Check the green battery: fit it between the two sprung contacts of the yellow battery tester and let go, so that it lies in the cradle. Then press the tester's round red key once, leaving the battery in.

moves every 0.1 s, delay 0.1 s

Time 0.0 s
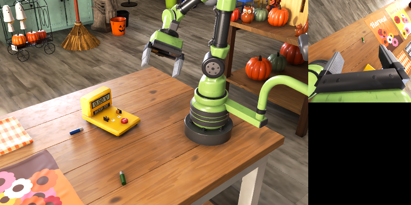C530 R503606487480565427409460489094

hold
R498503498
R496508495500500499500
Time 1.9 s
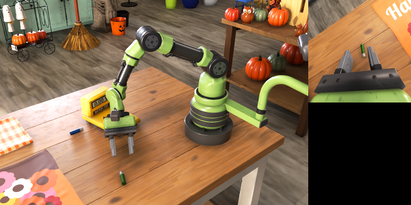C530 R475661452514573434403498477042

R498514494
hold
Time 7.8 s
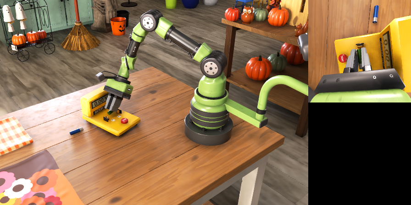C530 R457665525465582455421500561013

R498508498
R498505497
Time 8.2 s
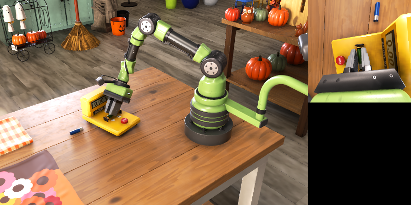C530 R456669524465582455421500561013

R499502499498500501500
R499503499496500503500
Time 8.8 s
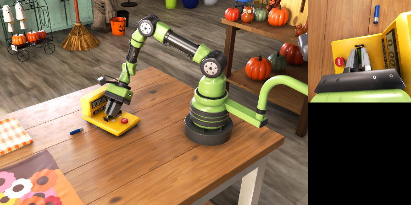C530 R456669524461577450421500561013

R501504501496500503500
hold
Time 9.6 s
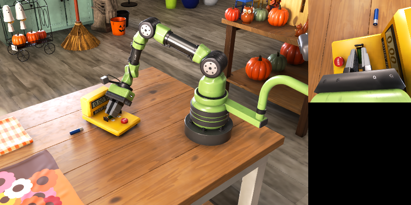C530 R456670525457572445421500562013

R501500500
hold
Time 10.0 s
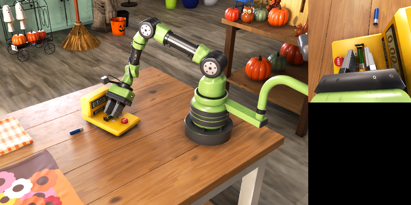C530 R457670525457572445421500562027

hold
R500496500
R500490499501500501500
R503481497501500502500
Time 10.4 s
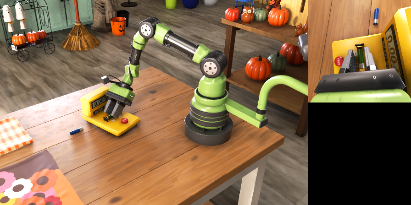C530 R457669525457572445421500562027

R507476494501500503500
R515478488501500503500
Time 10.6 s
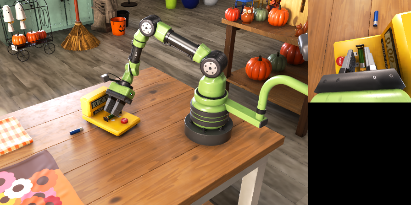C530 R457667524456572446421499562027

R521486482500501502473
R525497480500500499500
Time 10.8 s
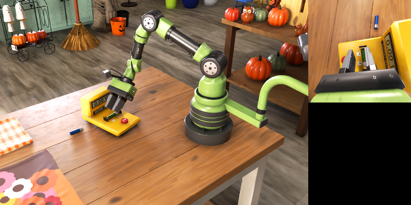C530 R460661522454571446422496562027

R524506481499500497500
R517511486499499497500
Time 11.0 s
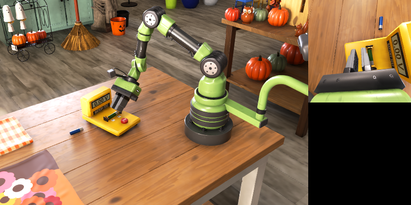C530 R464661519454571446422496562001

R510512492
R504508496499500498500
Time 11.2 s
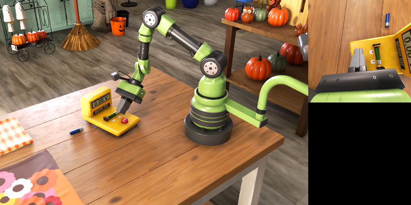C530 R468663516456572446421499562000

hold
hold
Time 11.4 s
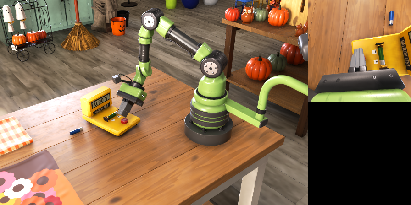C530 R468665515457572445421499562000

hold
R500503500500499500500
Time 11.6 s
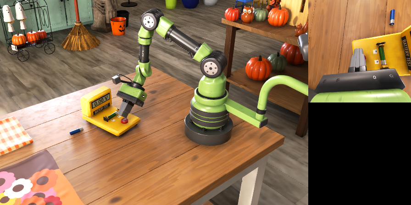C530 R468665515457572445422500562000

R501506500
R501508500
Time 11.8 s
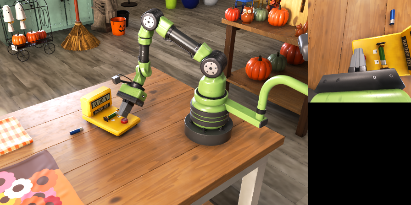C530 R468665515457572445421500562000

R501508500
R500507500
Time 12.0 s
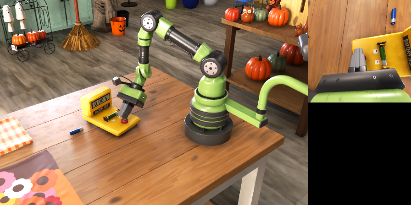C530 R469666515458572445421500561000

R500506500
R500504500
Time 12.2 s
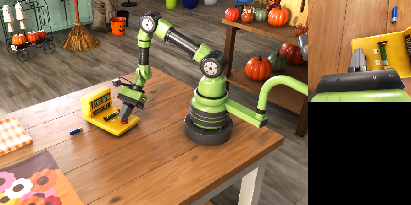C530 R469668515458572445421500561000

R500503500
hold
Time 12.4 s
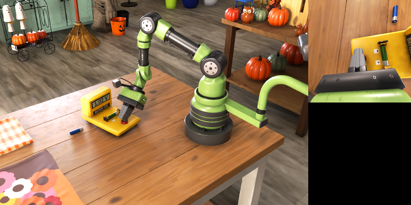C530 R469668515457572445421500561000

hold
R500495500
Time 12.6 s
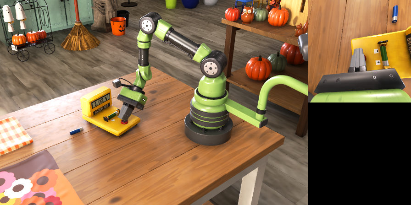C530 R469668515457572445421500561000

R500486500500500500531
R501472499
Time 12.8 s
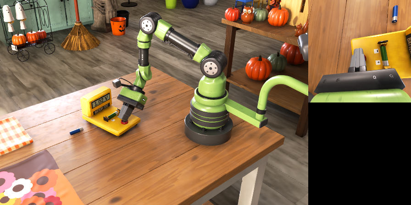C530 R469667515458572445421500561001

R501461499500500500540
R503454498500500500532
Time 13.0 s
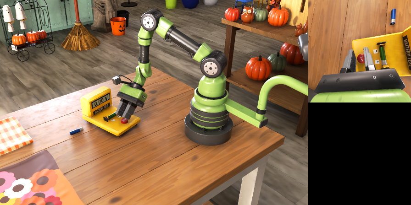C530 R469664515457572445421500561031

R504454496500500500540
R505463496500500500531
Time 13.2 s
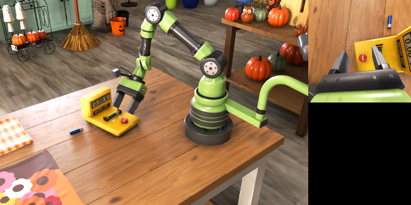C530 R469656515457572445421500562063

R504474496
R502486498
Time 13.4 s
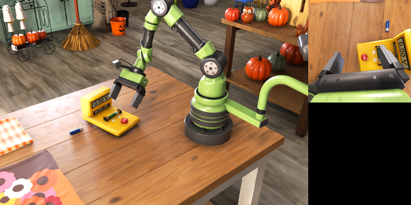C530 R470647514457572445421500562094

hold
hold
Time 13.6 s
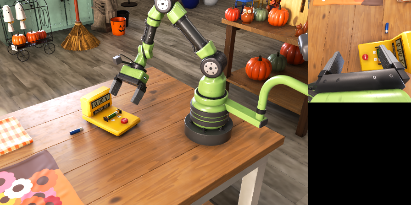C530 R471645514457572445421500562094

hold
hold
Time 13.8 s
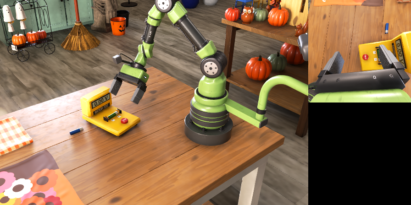C530 R471645514457572445421500562094

hold
hold
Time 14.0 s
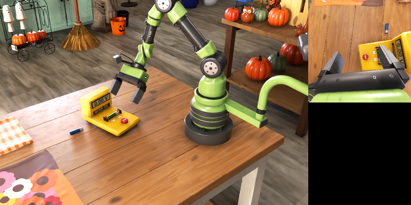C530 R471645514457572445421500562094

hold
hold
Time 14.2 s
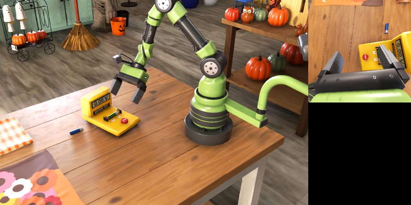C530 R471645514457572445421500562094

hold
hold
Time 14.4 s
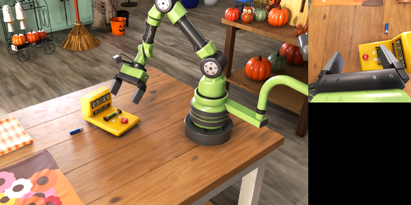C530 R471645514457572445421500562094

done
